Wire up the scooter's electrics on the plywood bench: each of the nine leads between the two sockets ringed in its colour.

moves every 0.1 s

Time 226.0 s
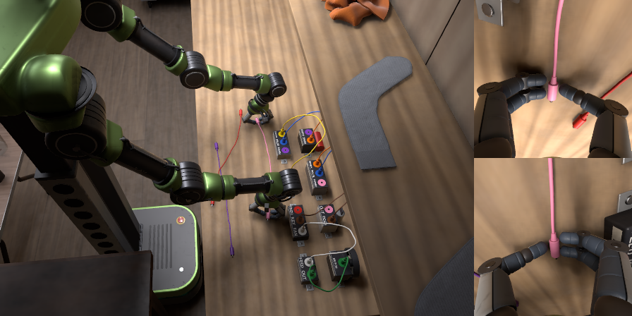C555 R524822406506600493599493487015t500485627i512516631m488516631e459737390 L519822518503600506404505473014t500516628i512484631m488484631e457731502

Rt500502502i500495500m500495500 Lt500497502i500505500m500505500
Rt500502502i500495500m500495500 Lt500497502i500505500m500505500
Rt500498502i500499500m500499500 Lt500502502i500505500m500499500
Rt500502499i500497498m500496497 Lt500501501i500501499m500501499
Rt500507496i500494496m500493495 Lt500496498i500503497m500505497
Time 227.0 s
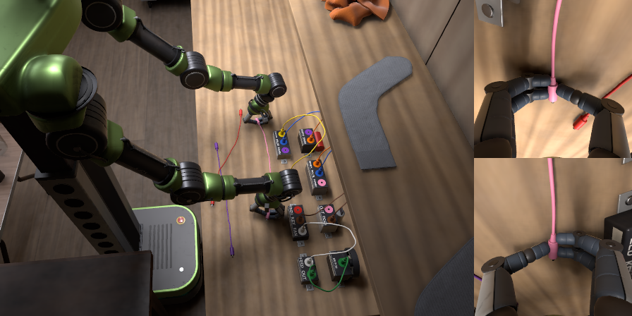C555 R525823406507600493599492487006t500488626i512512629m488512630e459737390 L519823518504600506404505473006t500512626i512489630m488488630e457731502

R499501500500500499500t500511494i500489495m500489494 L499500500501500499500t500487492i500511494m500512493
R499499500500500498500t500519486i500483490m500482489 L499498499501500498500t500480485i500517489m500518489
R499496501500499495500t500521483i500481488m500480487 L498494499502501495500t500477481i500520487m500521486
R498491501499499493500t500522483i500480487m500479486 L498489498502501493500
R497486500500500491500t500520485i500481488m500480487 L497484495502501490500
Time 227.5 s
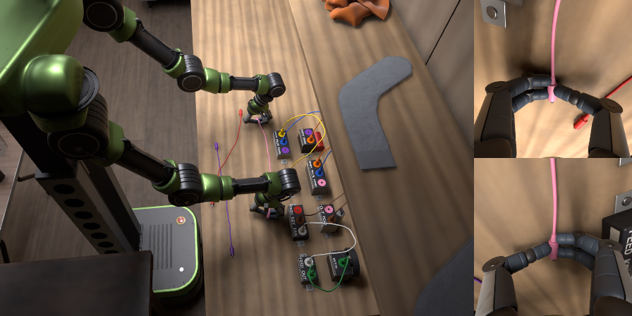C555 R525822406510599493599489487005t500490625i512512629m488511630e455739390 L519822517507599507404509473003t500509625i512490630m488488630e452735501

R495482497502501490500t500517488i500483490m500483489 L499480492500500487500t500480484
R493482489509504490500t500514491i500485492m500485491 L506476484496500482500m500522486
R492482481516507491500 L514472475492500478500
R492480472523510491500i500485491 L523469466487500473500
R492477467527512490500 L529466459484500470500
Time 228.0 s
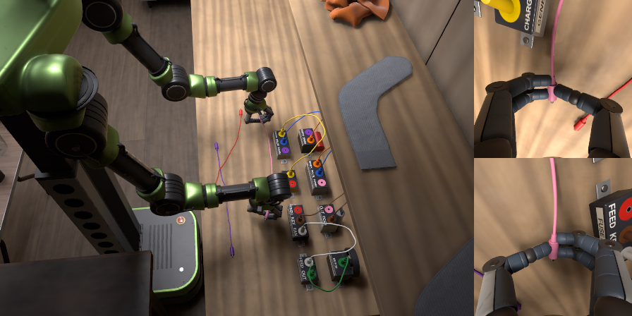C555 R523816402523597505595479479005t500490625i512512630m488512630e442746384 L523813511531595502409530472003t500509625i512490630m488489630e438743497

R491471464529512488500 L532464455482499468500
R490465466530512486500 L531463453481499467500
R491461475528511483500 L526461450480498468500
R493459486527511482500t500517488i500483489m500482489 L518459446480498469500
R497459499524511481500t500519486i500481488m500480488 L509456441479497471500
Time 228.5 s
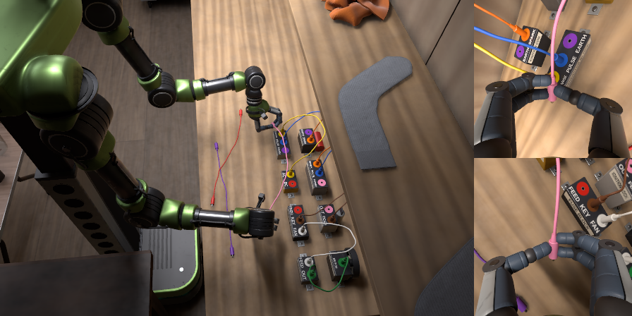C555 R520802391543583535586474455005t500490625i512512630m488512630e426750377 L536798491567572481428556460003t500509625i512490630m488489630e426748494

R500459508523511481500t500521484i500479486m500479486 L501453437479497473500
R501458513522511482500t500521483m500478485 L496452434477496476500
R501456514522511482500t500519486i500481488m500480487 L493451433476495478500
R500453512522511483500t500516489i500482490m500482489 L492451432474495481500
R499450510522511483500t500519486i500481488m500480487 L492451432472495484500
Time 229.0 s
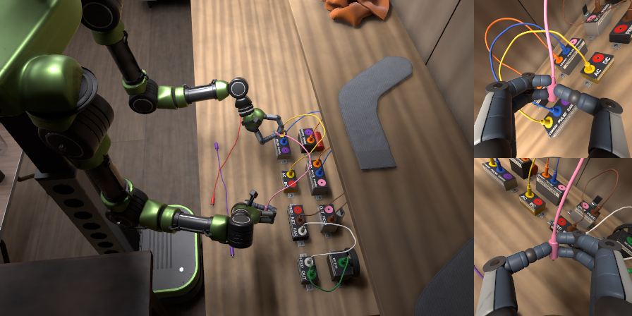C555 R522785396567557548571472435004t500490625i512512630m488512630e413751379 L536779466587540469450561438003t500509625i512490630m488489630e410751490

R497447507523512483500 L493450432471495486500
R496445504523512483500i500480487 L493451432470495489500
R494442501523513484500t500520483i500478485m500478485 L492451431469495491500
R492441498522513484500 L492451432468495494500
R490441495522512485500 L492452434468495497500
